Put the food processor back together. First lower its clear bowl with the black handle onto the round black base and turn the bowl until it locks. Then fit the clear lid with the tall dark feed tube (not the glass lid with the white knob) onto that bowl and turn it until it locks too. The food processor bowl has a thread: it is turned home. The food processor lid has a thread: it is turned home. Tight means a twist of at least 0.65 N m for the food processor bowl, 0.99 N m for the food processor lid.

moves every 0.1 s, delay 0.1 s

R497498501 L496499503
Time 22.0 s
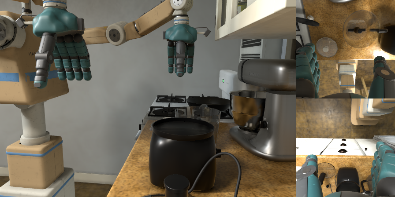C511 R438517413501600500514500599156t500404681i543593684m514593684r486593684l457593684e365410400 L533516492500600501487501401156t500597680i543407683m514407683r486407683l457407683e464477532

R499498501500498499500t500506500i500494500m500494500r500494500l500494500 L496501499500500498500
R501499500501494496500t500511500i500489500m500489500r500489500l500489500 L496503494500501495500
R504499500503489493500t500511500i500489500m500489500r500489500l500489500 L499509492500501492500
R507500500504484490500t500510499i500489500m500489500r500489500l500489500 L503513492498501488500
R508501500503482489500t500509499i500489500m500489500r500489500l500489500 L507514501497501487500
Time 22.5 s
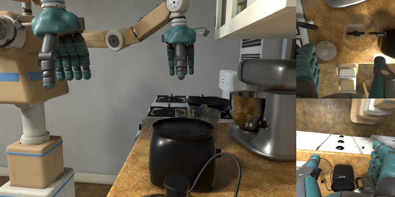C511 R441517413508600504501496600142t500414681i543582684m514582684r486582684l457582684e362415393 L534519489509600501486502401156t500597680i543407683m514407683r486407683l457407683e463483531

R508501502502483490500t500510499i500489499m500489499r500489499l500489499 L511512516496501490500
R508500503501484491500t500510499i500490499m500490499r500490499l500490499 L513509525496500492500
R512501505501482490500t500510500i500489500m500489500r500489500l500489500e498556465 L512509532496500492500
R517504506501479487500t500511500i500488500m500488500r500488500l500488500e502563467 L508511538496500491500
R517505504500480487500t500511500i500488500m500488500r500488500l500488500e507559476 L504510537497500492500
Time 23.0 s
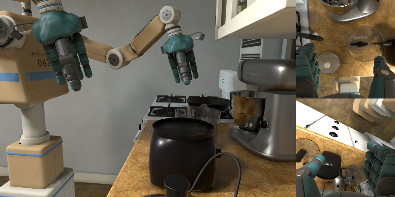C511 R449519415525596515466495594113t500427681i543566684m514566684r486566684l457566684e357442372 L541526499528596494485498401156t500597680i543407683m514407683r486407683l457407683e462505538

R513504504499484490500t500511500i500488500m500488500r500488500l500488500e510563479 L501507531498500494500
R511502506499487492500t500511500i500488500m500488500r500488500l500488500 L499504524499499496500
R511502506499488492500t500511500i500488500m500488500r500488500l500488500 L499503522499499496500
R514504507499487492500t500511500i500488500m500488500r500488500l500488500 L498504525499500496500
R519505510498484491500t500511500i500488500m500488500r500488500l500488500 L496505530499500496500
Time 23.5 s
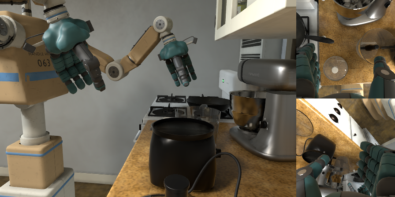C511 R458521418536591523440504580081t500441681i543548684m514548684r486548684l457548684e362470363 L541530514539592491485496401156t500597680i543407683m514407683r486407683l457407683e459521550

R525506514497482489500t500511500i500488500m500488500r500488500l500488500 L495506534500499495500
R530506516496481489500t500512500i500495500m500495500r500495500l500495500 L494507535500499495500
R534507519494480489500t500512500i500495500m500495500r500495500l500495500 L491508537500499495500
R539508523493478488500t500512500 L491509539500499494500
R542508526492477488500t500505498i500495499m500495499r500495499l500495499 L492508540501499493500
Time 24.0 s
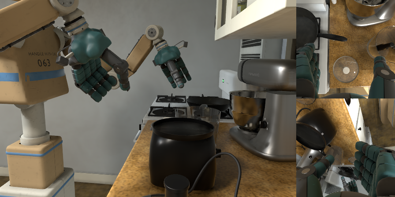C511 R475526426543585532417522552055t500456681i543536684m514536684r486536684l457536684e382509368 L538534532548587491486497401156t500597680i543407683m514407683r486407683l457407683e453533563

R544508528490477489500t500503500i500499500m500499500r500499500l500499500 L493506536501499493500
R547509531488477489500t500504499i500498500m500498500r500498500l500498500 L494504528500499494500
R548510533487477489500t500512498i500496499m500496499r500496499l500496499 L496503517500499496500
R549509535486477490500t500501500i500501500m500501500r500501500l500501500 L498501507
R547508536486478491500t500500501
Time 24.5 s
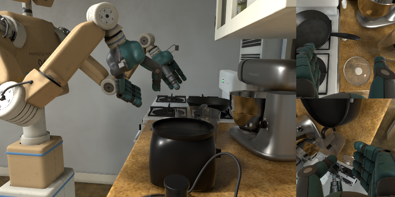C511 R500532442544582535411546505042t500464680i543532683m514532683r486532683l457532683e412535398 L535538546557582493487500401156t500597680i543407683m514407683r486407683l457407683e445543577

R546507537485479491500 L499498501
R542508532485481492500
R535509522486484493500
R525510511489488494500
R515507504493493495500
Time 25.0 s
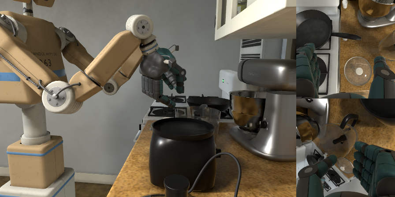C511 R523538459543585530424552461046t500462681i543534683m514534683r486534683l457534683e431536428 L536538547557582493488500401156t500597680i543407683m514407683r486407683l457407683e445543577

R508503500497497496500
R502501498
hold
hold
hold
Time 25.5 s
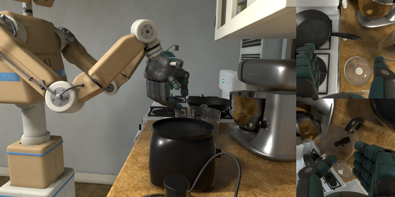C511 R526540459545585529428553455046t500462681i543534683m514534683r486534683l457534683e432536432 L535538547557582493487500401156t500597680i543407683m514407683r486407683l457407683e445543577

R499498500
hold
R498496500 L498497500
L497496500
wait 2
R499498499
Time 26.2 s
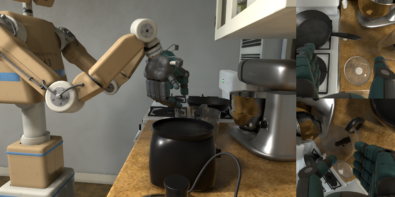C511 R526539459545585529428553455046t500462681i543534683m514534683r486534683l457534683e432536432 L535537547557582493487500401156t500597680i543407683m514407683r486407683l457407683e445542577

Rt500502499i500499500m500499500r500499500l500499500
R501505499t500506499i500495500m500495500r500495500l500495500
R504515499t500506500
R505523499t500505500i500495500m500495500r500495500l500495500
R506527498t500505500i500495500m500495500r500495500l500495500
R504527498499500500500t500505500i500496500m500496500r500496500l500496500
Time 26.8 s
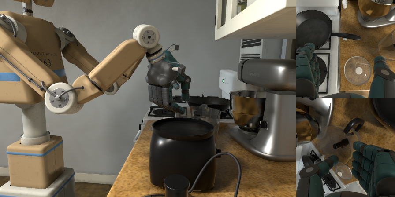C511 R528545459545585529428553455037t500467680i543529683m514529683r486529683l457529683e431538432 L535537547557582493487500401156t500597680i543407683m514407683r486407683l457407683e445542577

R500526499t500505500i500496500m500496500r500496500l500496500
R498522500t500505500i500496500m500496500r500496500l500496500
R498519500t500505500i500496500m500496500r500496500l500496500
R499510500t500505500i500496500m500496500r500496500l500496500
R499504499t500505500i500496500m500496500r500496500l500496500
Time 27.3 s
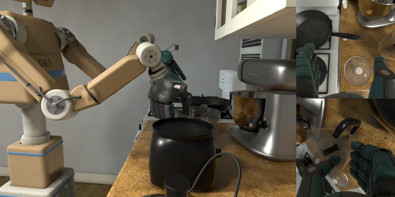C511 R530559458545585528428553454025t500473680i543523683m514523683r486523683l457523683e427543435 L535537547557582493487500401156t500597680i543407683m514407683r486407683l457407683e445542577

Rt500505500i500496500m500496500r500496500l500496500
Rt500505500i500496500m500496500r500496500l500496500
Rt500505500i500496500m500496500r500496500l500496500
R498498500t500505500i500496500m500496500r500496500l500496500
Rt500505500i500496500m500496500r500496500l500496500
Rt500501500i500496500m500496500r500496500l500496500
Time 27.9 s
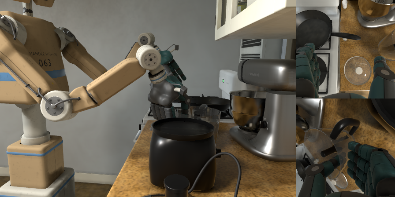C511 R530561458545585528428553454009t500481680i543516683m514516683r486516683l457516683e426544435 L535537547557582493487500401156t500597680i543407683m514407683r486407683l457407683e445542577

Rt500499500i500496500m500496500r500496500l500496500
Ri500496500m500496500r500496500l500496500
Ri500496500m500496500r500496500l500496500
Ri500496500m500496500r500496500l500496500
Rt500507497i500499499m500499499r500499499l500499499
Rt500513495i500497498m500497498r500498498l500497498
Rr500498498
Rt500512496m500496499r500496499
Rt500513495i500495498m500495498r500495498l500495498
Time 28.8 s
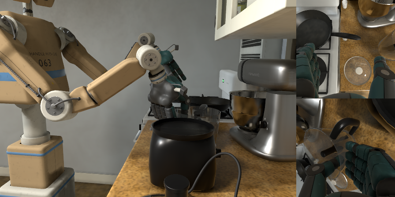C511 R530561458545585528428553454001t500483679i543510683m514510683r486510683l457510683e426543435 L535537547557582493487500401156t500597680i543407683m514407683r486407683l457407683e445542577

Rt500515494i500494498m500494498r500494498l500494498 L498498499
Rt500517492i500493497m500492497r500492497l500493497
Rt500520490i500492496m500491496r500491496l500492496
Rt500521489i500492496m500491496l500492496
Rt500521490r500491496
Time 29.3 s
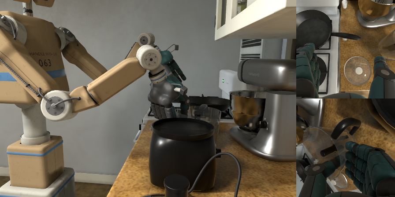C511 R530561458544585528428552454000t500484679i543509682m514509682r486509682l457509682e427543435 L535537547557582493487500401156t500597680i543407683m514407683r486407683l457407683e445543577

Rt500518492i500493497m500492497r500492497l500493497
Rt500514494i500495498m500494498r500494498l500495498
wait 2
R498486500t500514494
R498472500
R499457500500499499500t500515493m500493497
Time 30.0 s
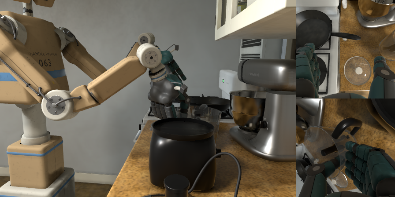C511 R530558458544585528428552454000t500484679i543510683m514510683r486510683l457510683e427543435 L535537546557582493487500401156t500597680i543407683m514407683r486407683l457407683e445543577

R499447500500497499500t500519492i500493497m500492497r500492497l500493497
R499442500500496499500t500521490i500492497m500491496r500491496l500492497
R499441499500496499500t500522489i500491496m500490496l500491496
R498442498501496499500
R497445494500496499500
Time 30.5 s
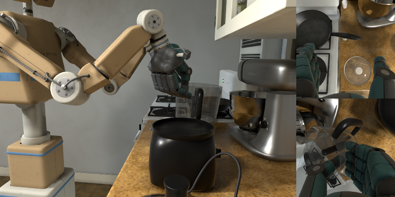C511 R530531458542586529430551450000t500484679i543509683m514510683r486510683l457509683e437529430 L535537546557582493487500401156t500597680i543407683m514407683r486407683l457407683e445543577

R492455480500496499500
R486468464500495499500
R482485453500495499500
R481496447501496499500
R481501447501497499500
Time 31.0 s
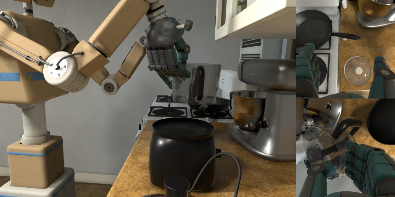C511 R525514442539586532434550444000t500485679i543509682m514509682r486509682l457509682e440515415 L535537547557582493487500401156t500597680i543407683m514407683r486407683l457407683e445543577

R481501448500496499500
R481500449500496499500
R481499450500497499500
R481499450500497499500
R481499451500496499500
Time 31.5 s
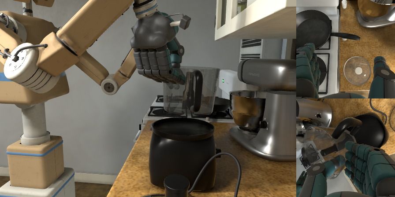C511 R516516413537586534438550440000t500485679i543509682m514509682r486509682l457509682e427511394 L535537546557582493487500401156t500597680i543407683m514407683r486407683l457407683e445543577

R482500454500497499500
R485499460500498499500
R489498472500498499500
R492497483
R495497494
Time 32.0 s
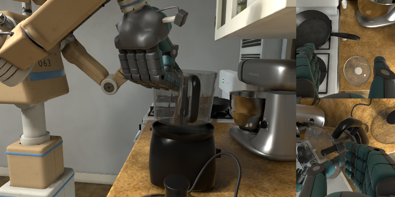C511 R509517391535586536442550436000t500485679i543509682m514509682r486509682l457509682e417504382 L535537546557582493487500401156t500597680i543407683m514407683r486407683l457407683e445543577

Rt500520490m500490495r500490496
hold
R498497501500500498500
R498497501
hold
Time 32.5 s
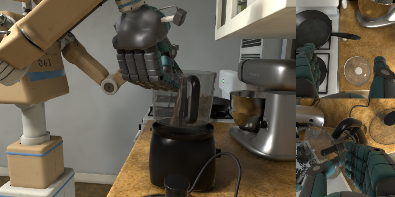C511 R508518389535587536442550436000t500485679i543509682m514509682r486509682l457509682e416504381 L535537546557582493487500401156t500597680i543407683m514407683r486407683l457407683e445543577

hold
hold
R499496503
R498496504
hold
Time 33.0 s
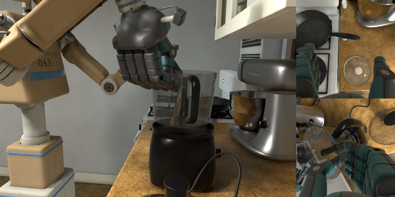C511 R509518390535586536442550436000t500485679i543509682m514509682r486509682l457509682e416504381 L535537546557582493487500401156t500597680i543407683m514407683r486407683l457407683e445543577

hold
hold
R500503502502500498500
R502508503502500497500
R502510503
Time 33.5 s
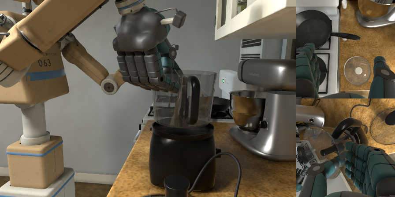C511 R509519390536586537442551437000t500485679i543509682m514509682r486509682l457509682e415505381 L535537546557582493487500401156t500597680i543407683m514407683r486407683l457407683e445542577

R500507502499500499500
R498506502499500500500
R498506502499500500500
hold
R498498501t500521489i500492497m500492497r500492497l500492497
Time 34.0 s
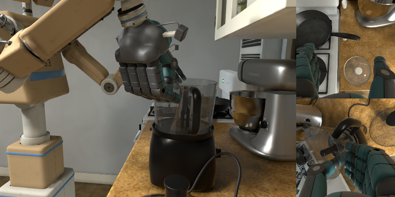C511 R510525391535587535442550435000t500485679i543509682m514509682r486509682l457509682e415508382 L535537546557582493487500401156t500597680i543407683m514407683r486407683l457407683e445543577

hold
hold
R495499505501508500500
R491501509501515500500
R489502512501518499500
R490503513501519499500
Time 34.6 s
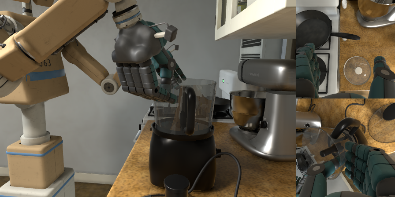C511 R507525393540587530434550444000t500485679i543509682m514509682r486509682l457509682e411511381 L535537546557582493487500401156t500597680i543407683m514407683r486407683l457407683e445542577

R492505512501519500500 L500499501
R493506513501518500500
R493508513501518500500
R494509514501518500500
R495509514502519501500
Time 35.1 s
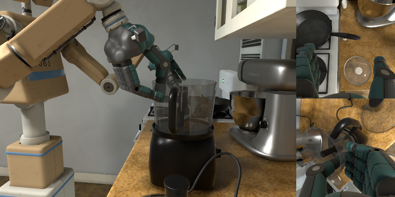C511 R504525399549586514420551469000t500484679i543508682m514508682r486508682l457508682e405517380 L535537546557582493487500401156t500597680i543407683m514407683r486407683l457407683e445542577

R496509515502519501500
R498509513501516501500
R498508510501512501500
R499508506501507500500
R499508505501503500500
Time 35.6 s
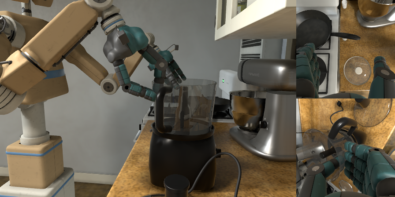C511 R502526404551586501414551492000t500483679i543507681m514507681r486507681l457507681e409523385 L535537546557582493487500401156t500597680i543407683m514407683r486407683l457407683e445542577

hold
L499499502
R499506504
R499499503501500500500
R498491501500500499500
R498490502500500498500
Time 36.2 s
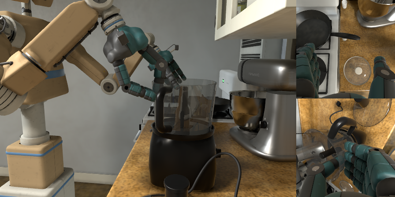C511 R502526404550587502414550492000t500483679i543507681m514507681r486507681l457507681e409523386 L535537546557582493487500401156t500597680i543407683m514407683r486407683l457407683e445542577

L497497502
hold
hold
R498495501500500499500t500517493i500495498m500494498r500494498l500495498
R499497502t500506498i500498499m500498499r500498499l500498499
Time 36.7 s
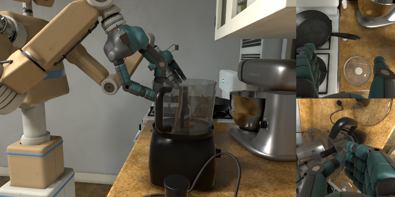C511 R503525404550586503414550491000t500484679i543508682m514508682r486508682l457508682e409522385 L535537546557582493487500401156t500597680i543407683m514407683r486407683l457407683e445543577

R499498502500500499500t500499500i500501500m500501500r500501500l500501500 L499499502
Rt500499500i500501500m500501500r500501500l500501500
Rt500498500i500502500m500502500r500502500l500502500
R499497501t500498500i500502500m500502500r500502500l500502500 L500499501
R498487501501501501500t500494499i500507500m500507500r500508500l500507500
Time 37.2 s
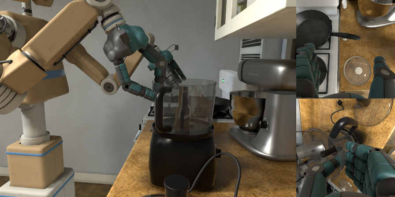C511 R503525404551586503414551490003t500482680i543510683m514510683r486510683l457510683e409522385 L535537546557582493487500401156t500597680i543407683m514407683r486407683l457407683e445542577

R498475501t500487499i500514500m500514500r500511499l500514500
R499462499499499499500t500483500i500516500m500516500r500519500l500516500
R498457493497495498500t500480501i500521501m500521501r500522501l500521501
R496467476494488498500t500479501i500520501m500520501r500520501l500520501
R495484458491481498500t500478501i500521501m500521501r500521501l500521501
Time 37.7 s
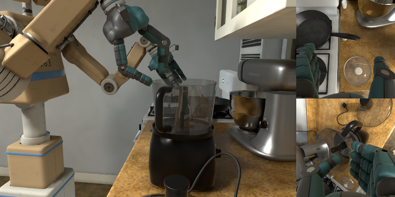C511 R503511403551586503415551487035t500468680i543528683m514528683r486528683l457528683e413512382 L535537546557582493487500401156t500597680i543407683m514407683r486407683l457407683e445542577

R495500449488478498500t500483500i500516500m500516500r500516500l500516500
R494508447487478498500t500490500
R495509447485475496500
R496507448484472494500
R497507452483470493500
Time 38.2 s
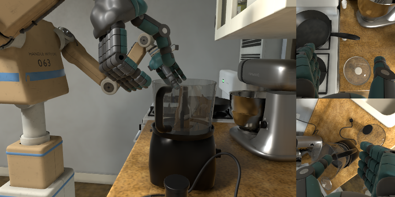C511 R502510376553585506431546444076t500448681i543550683m514550683r486550683l457550683e398501371 L535537546557582493487500401156t500597680i543407683m514407683r486407683l457407683e445542577

R499510455483470492500
R501522460483470493500
R502535466483471493500 L499499502
R505546477484470493500
R508550487485471493500
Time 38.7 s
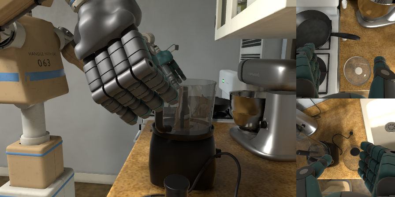C511 R503520352559580513482528406077t500447681i543550683m514550683r486550683l457550683e391500368 L535537546557582493487500401156t500597680i543407683m514407683r486407683l457407683e445542577

R511551498485472493500
R512546504486475494500
R508536505489482497500
R504523503492490499500
R500511502495496500500 L498498501
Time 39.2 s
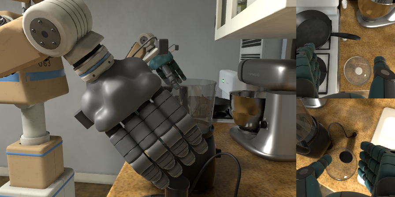C511 R509545349559577523531504405077t500447681i543550683m514550683r486550683l457550683e397511373 L535537546557582493487500401156t500597680i543407683m514407683r486407683l457407683e445542578

hold
R498499501500500500500
hold
R499498502
R499498503t500502500i500498500m500498500r500498500l500498500
